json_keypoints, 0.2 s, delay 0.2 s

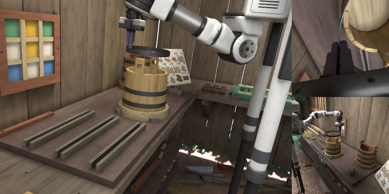R 702 -164 333, 5 0 -100, -99 11 -5, 2. Base. Camera 277 889 430, 28 -92 -29, -94 -32 10
{"arm": {"points": [695.2, -164.0, 452.8, 712.8, -165.4, 333.6, 690.6, -162.8, 332.4]}, "base": [0.0, 0.0, 0.000]}

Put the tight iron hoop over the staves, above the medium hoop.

{"arm": {"points": [693.7, -164.6, 449.5, 708.8, -164.5, 330.1, 688.9, -163.2, 329.2]}, "base": [-0.1, 0.0, 0.000]}
